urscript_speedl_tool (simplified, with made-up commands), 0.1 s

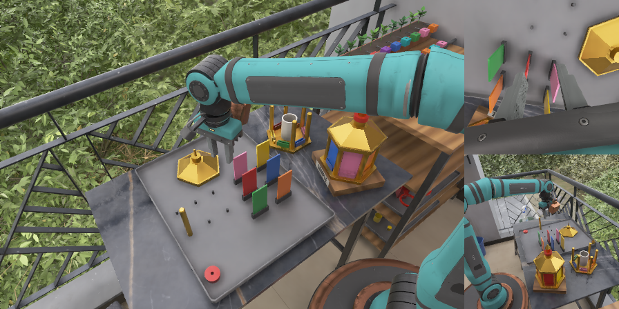R -68 542 542, 0 100 1, -84 0 54, 38. Camera 1479, -5 71 71, 100 8 0

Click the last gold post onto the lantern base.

speedl(in_tool([0.226, 0.024, 0.033, -0.01, 0.00, 0.56]), a=5)
rq_move(167)
